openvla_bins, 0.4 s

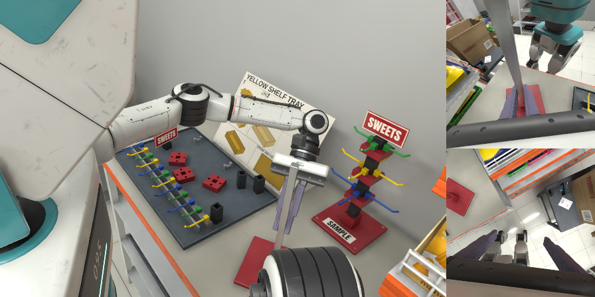R 54 316 400, -4 81 58, -1 58 -81, 128. L 138 184 787, -31 94 -12, -92 -26 30, 15. Base. Camera 763, 4 -81 -58

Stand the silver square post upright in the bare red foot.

128 128 128 128 128 128 255 128 133 131 128 129 127 0 128 128 128
